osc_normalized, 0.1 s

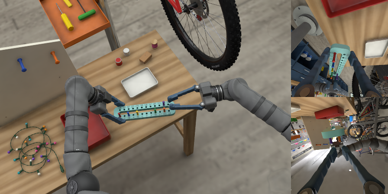R 598 93 187, 8 100 0, -100 8 0, 16. L 641 299 140, -8 -43 -90, 98 -18 0, 58. Camera 67 218 1245, 48 -3 -87, -25 -96 -11

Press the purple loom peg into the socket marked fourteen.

[-0.044, -0.009, 0.048, -0.001, 0.002, 0.007, 0.10, 0.006, -0.111, -0.061, -0.006, -0.003, 0.106, 0.21]
